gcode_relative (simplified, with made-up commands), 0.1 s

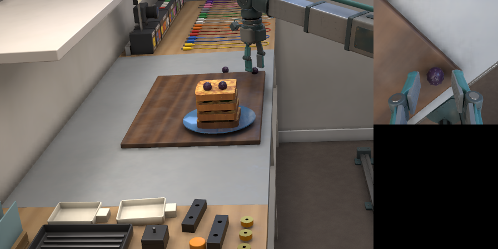R 591 -465 894, 0 0 -100, -68 -73 0, 40. Base. Camera 446 1508 1538, 18 -90 -39, -98 -15 -10

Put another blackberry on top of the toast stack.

G91 G1 X0.9 Y0.6 Z-1.2
